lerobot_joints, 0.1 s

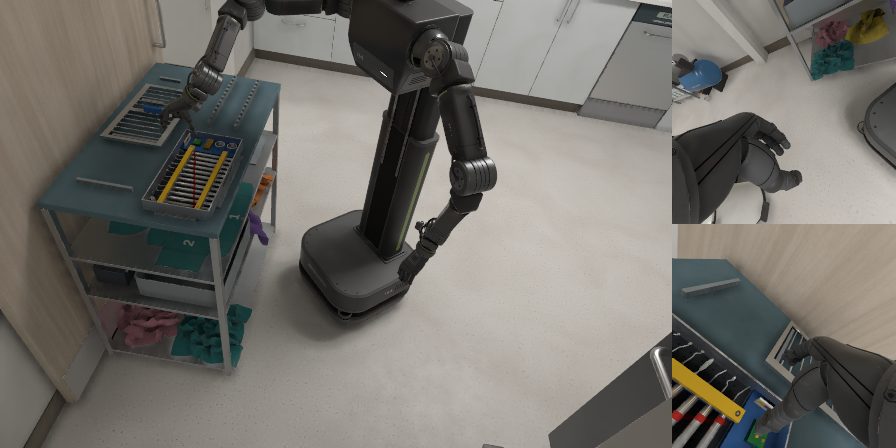R joints 89 30 -119 74 56 -63 105, 645 -240 933, 1 1 -100, 74 -67 0, 79, tips 12 -7 104, 20 85 106, 5 86 105, -8 33 54, -18 33 50. L joints 20 56 -118 76 -48 -35 150, 140 381 596, -26 0 -97, -97 0 26, 30, tips 13 -18 105, 18 -61 105, 3 -60 105, -10 -61 102, -23 -62 92. Torso joints 803. Base. Camera 1007 961 1807, -46 -53 -72, -82 56 11
{"right_j1.pos": 89.3, "right_j2.pos": 29.6, "right_j3.pos": -119.2, "right_j4.pos": 73.7, "right_j5.pos": 56.3, "right_j6.pos": -63.3, "right_j7.pos": 104.6, "right_grip.pos": 99, "right_thumb_x.pos": 12.3, "right_thumb_y.pos": -6.8, "right_thumb_z.pos": 104.2, "right_index_x.pos": 20.2, "right_index_y.pos": 84.9, "right_index_z.pos": 105.7, "right_middle_x.pos": 5.2, "right_middle_y.pos": 85.5, "right_middle_z.pos": 105.4, "right_ring_x.pos": -8.2, "right_ring_y.pos": 33.5, "right_ring_z.pos": 54.0, "right_little_x.pos": -18.2, "right_little_y.pos": 32.7, "right_little_z.pos": 49.8, "left_j1.pos": 20.4, "left_j2.pos": 55.8, "left_j3.pos": -118.4, "left_j4.pos": 76.5, "left_j5.pos": -48.0, "left_j6.pos": -34.7, "left_j7.pos": 149.7, "left_grip.pos": 37, "left_thumb_x.pos": 12.6, "left_thumb_y.pos": -17.9, "left_thumb_z.pos": 104.6, "left_index_x.pos": 17.7, "left_index_y.pos": -60.8, "left_index_z.pos": 105.1, "left_middle_x.pos": 3.4, "left_middle_y.pos": -60.3, "left_middle_z.pos": 105.3, "left_ring_x.pos": -10.4, "left_ring_y.pos": -61.3, "left_ring_z.pos": 102.3, "left_little_x.pos": -23.2, "left_little_y.pos": -62.4, "left_little_z.pos": 91.9, "t1.pos": 803.2, "forward.pos": 0.0, "left.pos": 0.0, "turn_left.pos": 0.0}

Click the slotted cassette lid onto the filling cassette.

{"right_j1.pos": 89.0, "right_j2.pos": 38.0, "right_j3.pos": -119.5, "right_j4.pos": 70.5, "right_j5.pos": 56.7, "right_j6.pos": -56.3, "right_j7.pos": 95.7, "right_grip.pos": 99, "right_thumb_x.pos": 12.4, "right_thumb_y.pos": -7.2, "right_thumb_z.pos": 104.1, "right_index_x.pos": 20.2, "right_index_y.pos": 85.4, "right_index_z.pos": 105.7, "right_middle_x.pos": 5.0, "right_middle_y.pos": 85.3, "right_middle_z.pos": 105.3, "right_ring_x.pos": -8.2, "right_ring_y.pos": 33.5, "right_ring_z.pos": 54.7, "right_little_x.pos": -18.1, "right_little_y.pos": 32.8, "right_little_z.pos": 50.1, "left_j1.pos": 20.4, "left_j2.pos": 55.8, "left_j3.pos": -118.5, "left_j4.pos": 76.6, "left_j5.pos": -47.9, "left_j6.pos": -34.7, "left_j7.pos": 149.5, "left_grip.pos": 37, "left_thumb_x.pos": 12.6, "left_thumb_y.pos": -17.6, "left_thumb_z.pos": 104.1, "left_index_x.pos": 17.6, "left_index_y.pos": -60.1, "left_index_z.pos": 105.2, "left_middle_x.pos": 3.4, "left_middle_y.pos": -60.2, "left_middle_z.pos": 105.3, "left_ring_x.pos": -10.4, "left_ring_y.pos": -61.2, "left_ring_z.pos": 102.3, "left_little_x.pos": -23.2, "left_little_y.pos": -62.3, "left_little_z.pos": 91.9, "t1.pos": 802.9, "forward.pos": 0.1, "left.pos": 0.1, "turn_left.pos": 0.0}
